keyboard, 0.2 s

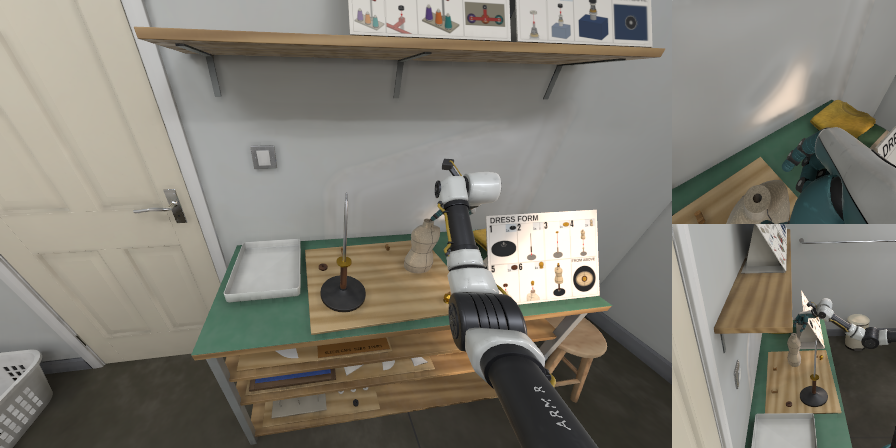R 353 354 663, -35 84 41, 77 0 64, 37, tips 15 11 124, 15 82 126, 6 43 75, -10 40 66, -21 39 60. Base. Camera 612, 1 51 86, 100 -1 0

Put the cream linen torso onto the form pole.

> x1
